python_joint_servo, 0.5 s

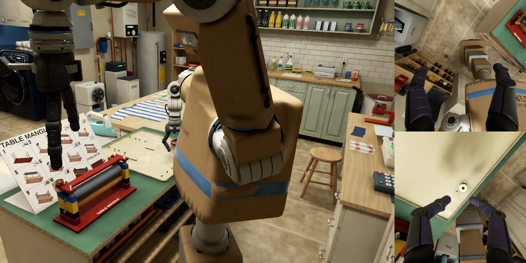R joints 82 125 -113 118 -62 -9 -93, 45 -567 103, -1 0 -100, -99 13 1, 37, tips 0 -27 146, 0 26 147. L joints 165 10 -142 90 -70 72 -123, 339 230 521, 0 0 -100, 0 -100 0, 126, tips 0 75 146, 0 -74 147. Torso joints 685. Base. Camera 219 705 725, -20 -90 -38, -98 20 4
right.servo_j([1.433, 2.181, -1.974, 2.060, -1.077, -0.162, -1.617])
right.gripper.move(0.037)
right.move_thumb(0.000, -0.027, 0.146)
right.move_index(0.000, 0.026, 0.147)
left.servo_j([2.874, 0.168, -2.477, 1.567, -1.217, 1.258, -2.146])
left.gripper.move(0.126)
left.move_thumb(0.000, 0.075, 0.146)
left.move_index(0.000, -0.074, 0.147)
torso.move(0.685)
base.move(0.000, 0.000, 0.000)

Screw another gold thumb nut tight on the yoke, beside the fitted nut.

right.servo_j([1.476, 2.170, -2.122, 2.005, -0.968, -0.207, -1.716])
right.move_index(0.000, 0.027, 0.146)
left.servo_j([2.878, 0.160, -2.487, 1.559, -1.218, 1.268, -2.157])
torso.move(0.683)
